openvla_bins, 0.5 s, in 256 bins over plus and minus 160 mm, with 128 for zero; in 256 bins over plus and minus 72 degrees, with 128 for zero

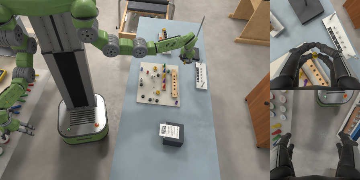R -660 247 1112, -5 58 82, 98 -12 14, 126, tips 18 -74 147, 18 74 147, -18 74 147, -18 -74 147. L 372 -220 1411, 17 33 93, 78 53 -33, 0, tips 18 8 146, 18 -5 146, -18 -14 146, -18 14 146. Base. Camera 1143, 5 -58 -82

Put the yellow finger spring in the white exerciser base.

129 128 128 128 128 128 255 128 128 128 128 128 128 128 128 128 128 128 128 129 129 129 128 128 128 1 128 128 128 128 128 128 128 128 128 128 128 128 168 189 128
